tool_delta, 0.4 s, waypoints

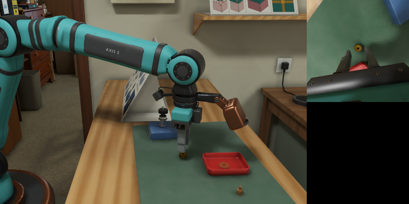R 86 397 723, 0 100 0, 33 0 94, 37. Base. Camera 450, 0 35 94, 100 0 0

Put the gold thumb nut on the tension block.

R500500528500500500492 B500500500
